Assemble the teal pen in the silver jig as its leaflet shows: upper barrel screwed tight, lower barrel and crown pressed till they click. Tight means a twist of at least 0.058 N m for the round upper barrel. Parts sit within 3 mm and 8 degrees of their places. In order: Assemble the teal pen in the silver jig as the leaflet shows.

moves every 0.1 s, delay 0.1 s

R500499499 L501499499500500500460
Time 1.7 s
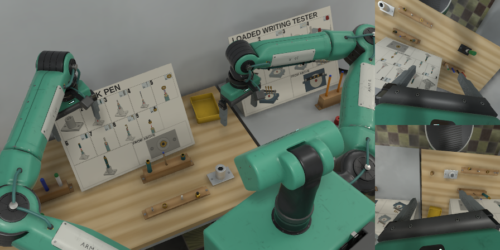C547 R527742480500600500420500439110e616701501 L414720452501600500420500440110e406679360

R505499501 L503501500500500500460
R513499504 L508505502500501500460
R524499508 L514511505500502500460
R532500512 L519515507500503500461
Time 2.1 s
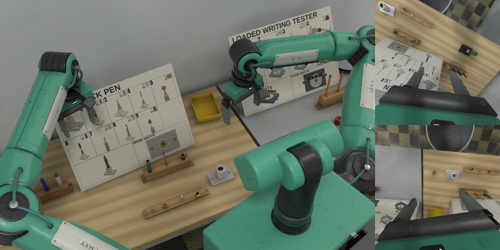C547 R530742481500600500420500439110e619702500 L416722453501600500420500440058e406680361

R539500515 L526521510500504500500
R543499517 L532528513501505500500
R545499518e543515481 L536534514500505500500e505508522
R545499519e541514478 L536536514500505500500e506508524
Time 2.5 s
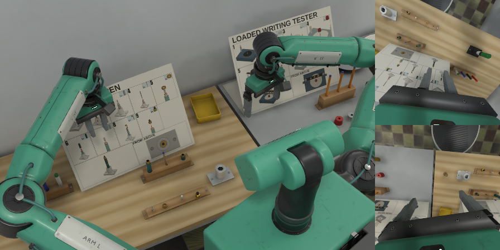C547 R550742489499600500420500439110e640710493 L430735459500600500416500446029e407683368

R546499519 L535537513500506500500e506511525
R546499518 L533538512500506500500e506514525
R543499516 L530539512501506500500e506515525
R539498515 L527539511501505500500
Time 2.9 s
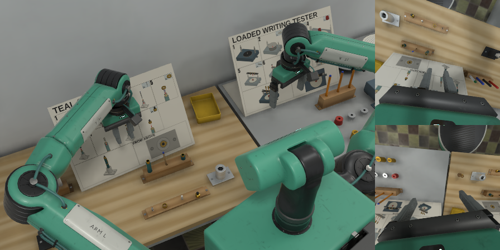C547 R570742497499600500420499439110e656717482 L445752465500600500411500454029e410688379

R531498512 L522538508500505500500
R522499508 L517535506500504500500
R514499505 L512529504501503500500
R510499503 L507525502501503500500
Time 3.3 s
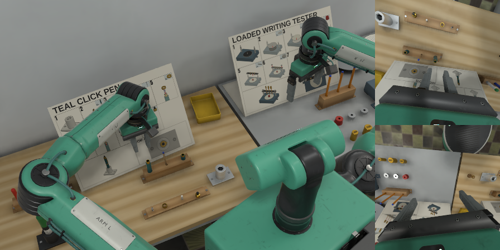C547 R580742502499600500420500440110e663721476 L453767468500600500409500459029e412695386

R506499501 L504519500500503500500
L502513500e502505505
L501508499
L500504499
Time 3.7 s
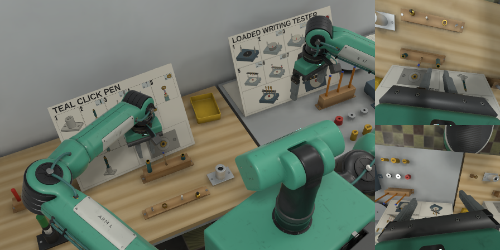C547 R582742502500600500420500440110e663722475 L454774469500600500408500462029e412697388

hold
hold
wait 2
R500498498 L500499498
R500497497 L500499497
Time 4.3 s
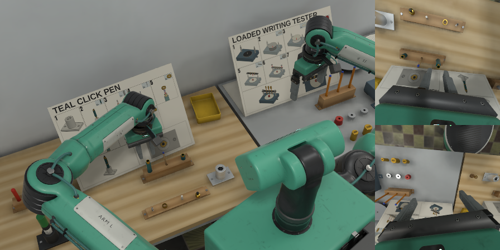C547 R582742502500600500420500440110e663722475 L454774469500600500408500462029e412698388

hold
hold
hold
L499503497
L500508496
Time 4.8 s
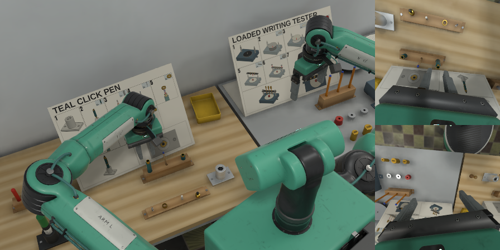C547 R582742502500600500420500440110e663722475 L454775468500600500408500462029e412698388

L500514496
L500517497
L499519498
L500519498
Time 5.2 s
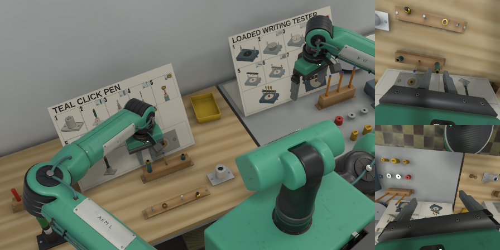C547 R582742502500600500420500440110e663722475 L454782468500600500408500462029e411702389

L500515498
L500510499
L500506499
L500504499
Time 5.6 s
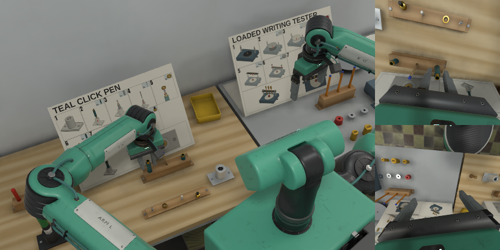C547 R582742502500600500420500440110e663722475 L454787467500600500408500462029e411704390

hold
hold
L500499498500500500470
hold
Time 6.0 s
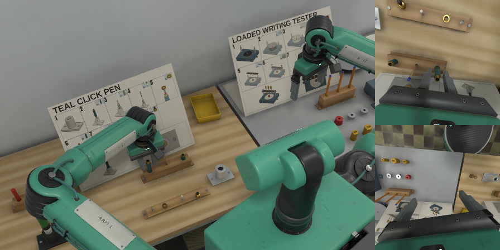C547 R582742502500600500420500440110e663722475 L454788467500600499408500462019e411705390

hold
L499499499
hold
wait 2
L500493499
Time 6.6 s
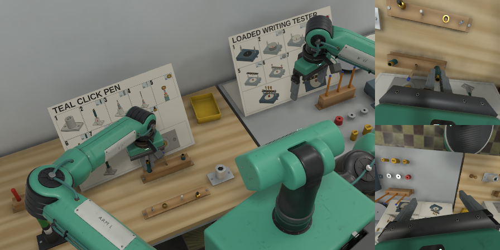C547 R582742502500600500420500440110e663722475 L454788467500600499408499462013e411705390

L500485499e502491499
L500477498e502486497
L501471498
L504460498
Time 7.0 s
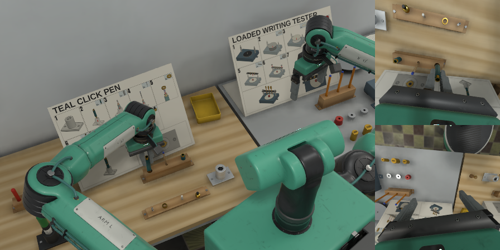C547 R582742502500600500420500440110e663722475 L454779467500600500408500462013e411700388

L510453498
L525459497
L540470497e517481512
L549484497e521485518
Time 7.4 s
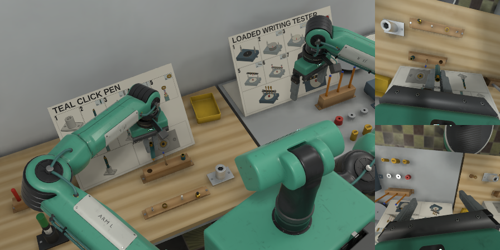C547 R582742502500600500420500440110e663722475 L464763467500600500408499462013e416691389

L553494497e522491521
L553502496501500500500e523495523
L552506496e524498524
R499499498 L551509497e525501525
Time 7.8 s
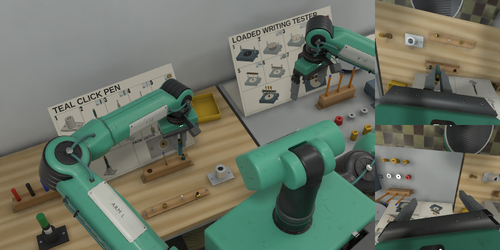C547 R582742502500600500420500440110e663722475 L484762466499600500408499462013e423688396

L549512497e526503525
L543514497e525504523
L535514497e521505519
L527514497e517506515
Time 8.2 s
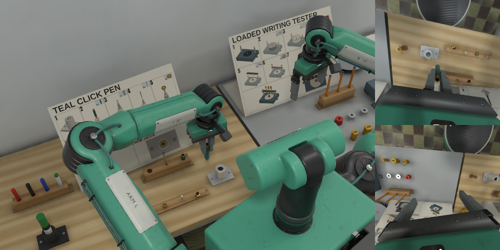C547 R582742502500600500420500440110e663722475 L505768465499600500408499462013e436688408

L520513498
L512510498
L507507499
L504505499
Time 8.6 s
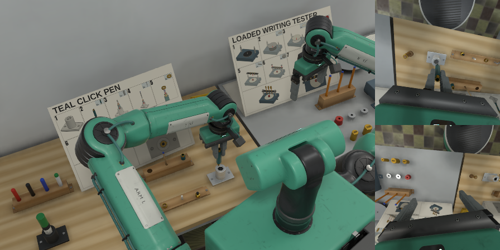C547 R582742502500600500420500440110e663722476 L512773465499600500408499462013e440690411

L501503499
L500501498
hold
hold
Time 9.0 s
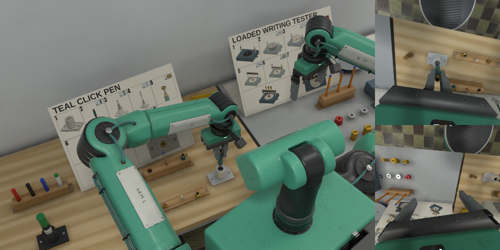C547 R582742502500600500420500440110e663722475 L512774464499600500408500462013e441691412

hold
L500501499
L500504498
L500505498
L500504498
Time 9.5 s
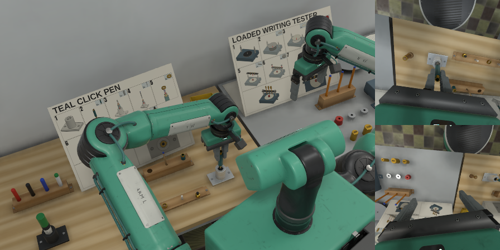C547 R582742502500600500420500440110e663722475 L512776464499600500408499462013e441692412

L500503499
L500503499
L500505499
L499508498
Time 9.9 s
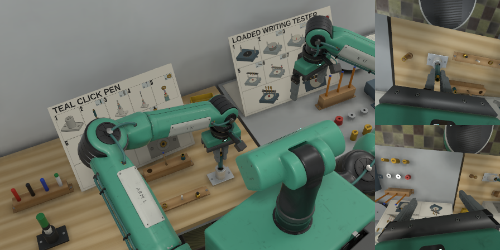C547 R582742502500600500420500440110e663722475 L512778464499600500408499462013e441692413

L499510498
L500511499
L499510499
L499508499
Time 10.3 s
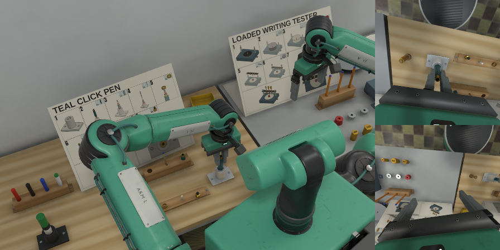C547 R582742502500600500420500440110e663722475 L512782464500600500408500462013e441695413

L499508499
L499511499
L499513499
L499514499
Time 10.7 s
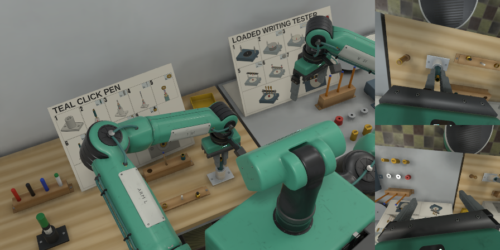C547 R582742502500600500420500440110e663722475 L512785464500600500408500462013e441697414

L499513499
L499512499
L499513499
L499515499e504505504
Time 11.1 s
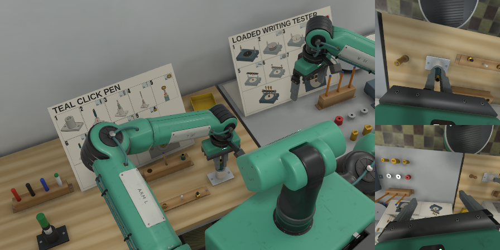C547 R582742502500600500420500439110e663722476 L512787464500600500408500462013e441698415

L499516499
L499515499
L499511499
L499506499
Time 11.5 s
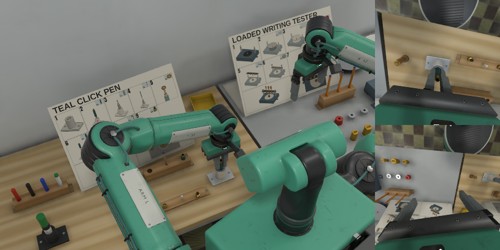C547 R582742502500600500420500440110e663722476 L512787464500600500408500461013e441697415

L499502499
L499499498
L499498498
hold
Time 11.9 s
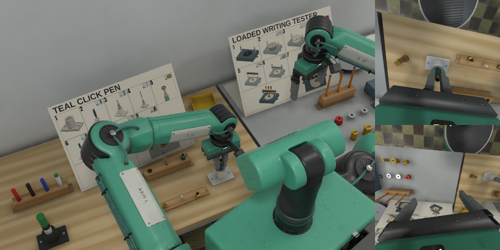C547 R582742502500600500420500440110e663722476 L512787464500600500408500462013e441697415

hold
hold
L499498499500500500517
hold
hold
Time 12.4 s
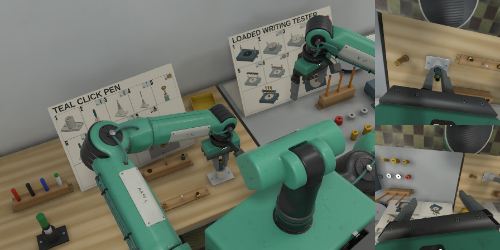C547 R582742502500600500420500440110e663722476 L512786464500600500408500461030e441697414

hold
hold
hold
L500493498500500500492
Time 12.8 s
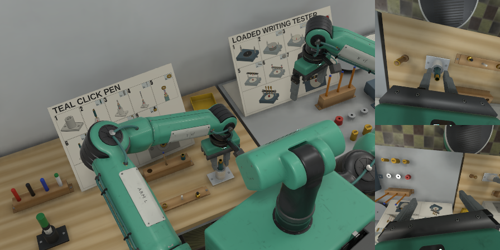C547 R582742502500600500420500440110e663722475 L512786464500600500408500462030e441697414

L500486498
L500479498
L498476497
L483480489
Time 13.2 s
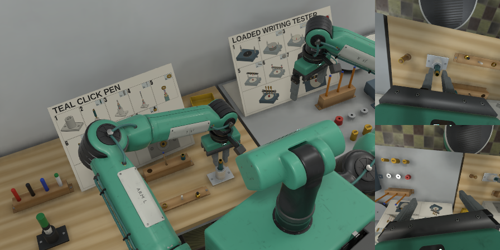C547 R582742502500600500420500440110e663722475 L512779464500600500408500462022e440693413

L466488480e472489476
L456496474
L455500473
L456505473
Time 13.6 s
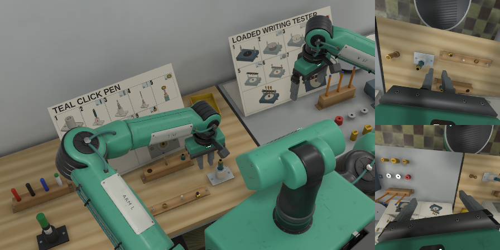C547 R582742502500600500420500439110e663722475 L498776456500600500408500462022e430690404

L457507475
L457509475e471503467
L458510475
L459511475
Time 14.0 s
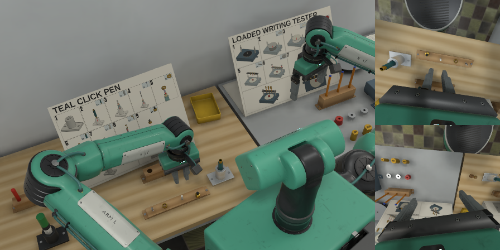C547 R582742502500600500420500440110e663722475 L479779446500600500408500462022e415691389

L461514477
L466516480
L472516483e487509479
L479515487e491506485
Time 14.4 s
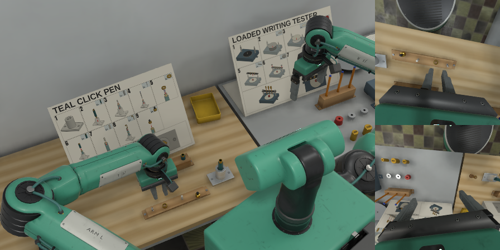C547 R582742502500600500420500440110e663722475 L462787436500600500408500462022e403696373

L486514491
L491513494
L495510496
L498506498
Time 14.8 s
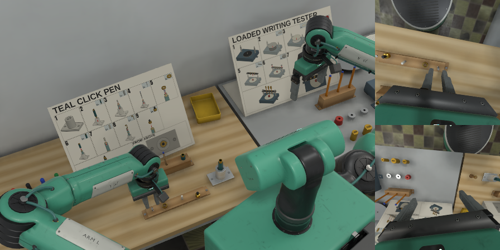C547 R582742502500600500420500440110e663722475 L458792434500600500408500462022e401699370

L500503499
hold
hold
hold
L500503499
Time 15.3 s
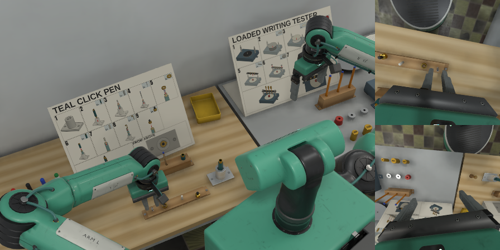C547 R582742502500600500420500440110e663722475 L457793434500600500408500462022e401700370

L500506499
L500507499
L500506499
L500505498
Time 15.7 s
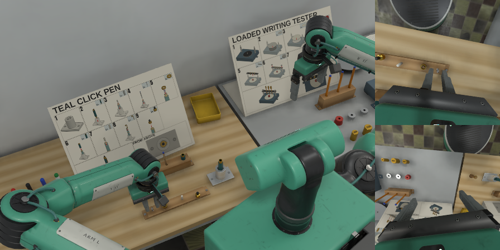C547 R582742502500600500420500440110e663722475 L457796434500600500408500462022e401701371

L500503498
L500501499
hold
hold
L500499499500500500485
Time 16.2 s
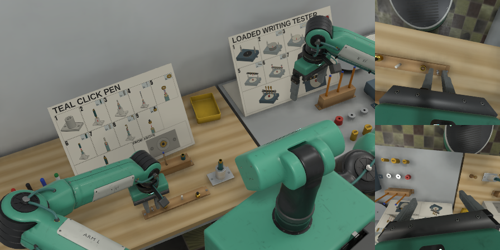C547 R582742502500600500420500440110e663722475 L458797434500600500408500462022e401702371

hold
hold
L500499499501500500497
hold
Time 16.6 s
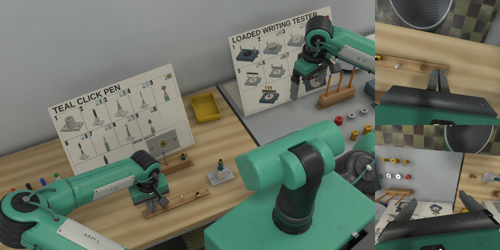C547 R582742502500600500420500440110e663722475 L458797434500600500408500462005e401702371

hold
L500500499500500500508
hold
hold
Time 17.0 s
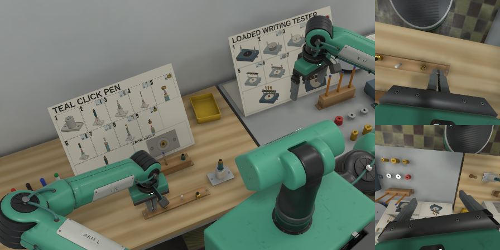C547 R582742502500600500420500440110e663722475 L458797434500600500408500461005e401702371

hold
hold
L500493499
L502485500
L508479502
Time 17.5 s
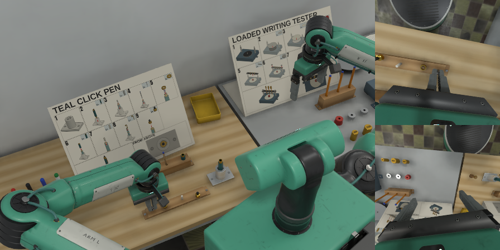C547 R582742502500600500420500440110e663722475 L458794434500600500408500461005e401701371

L515477506e509486510
L525473513e516484521
L535471520e521484529
L541474523e526486535
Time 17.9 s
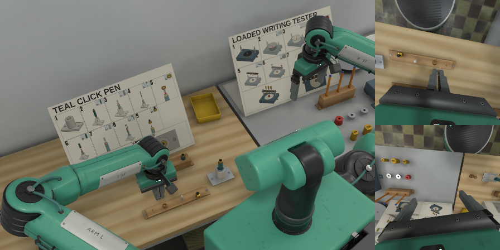C547 R582742502500600500420500440110e663722475 L466785438500600500408500462005e405696375

L544478524e528487536
L546481524
L545484524
L544487524
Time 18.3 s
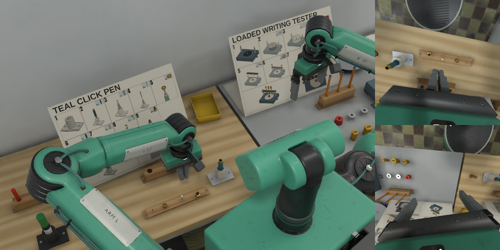C547 R582742502500600500420500440110e663722475 L488775451500600500408500462005e420689394

L544489524
L540492521e533498529
L534496518e530499524
L527499514
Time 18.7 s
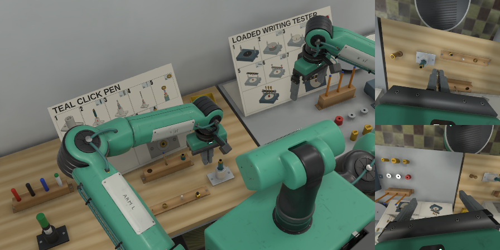C547 R582742502500600500420500440110e663722475 L505772460500600500408500462005e434689406

L521502511
L514503507
L509504504
L505504501
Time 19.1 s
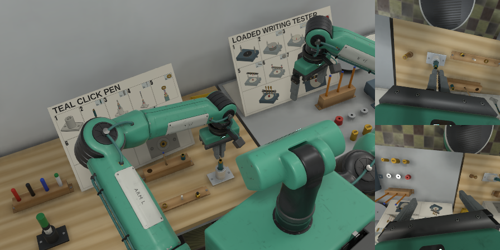C547 R582742502500600500420500440110e663722476 L512774464500600500408500462005e440690411

L502503500
L500501499
hold
hold
hold
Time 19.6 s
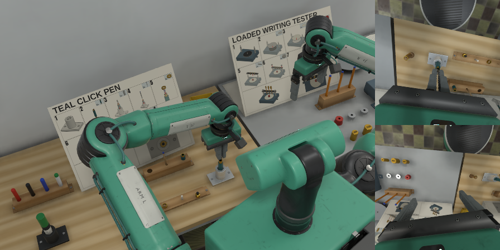C547 R582742502500600500420500440110e663722475 L512775465500600500408500462005e441691412

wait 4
L499502499
L499504499
L499504499
L500504499
L500504498
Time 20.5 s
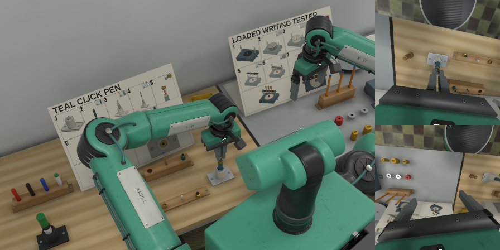C547 R582742502500600500420500440110e663722475 L512776465500600500408500462005e441692412

L500504498
L500504499
L500505499
hold
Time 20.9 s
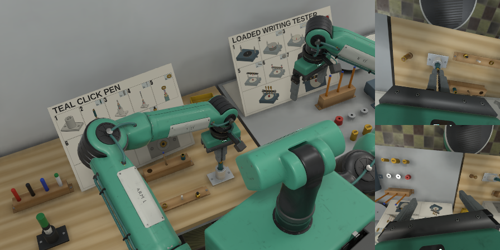C547 R582742502500600500420500440110e663722475 L512778465500600500408500462005e441693413

L500501498501500500516
hold
hold
hold
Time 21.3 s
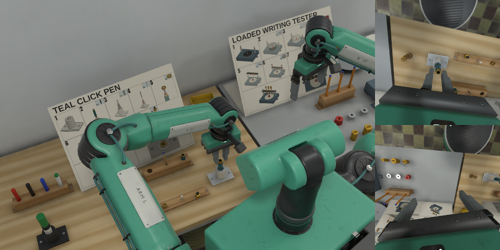C547 R582742502500600500420500440110e663722475 L512779465500600501408500461021e441693413

hold
hold
L499493499
L497488499
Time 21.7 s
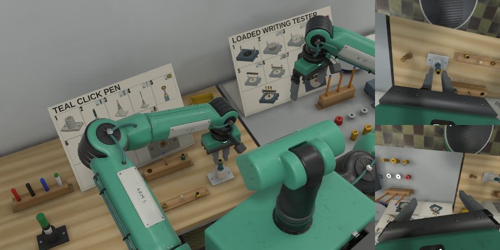C547 R582742502500600500420500440110e663722475 L512779465500600501408500462021e441693413

L489486500
L480487502
L469488504
L459489506e480498485
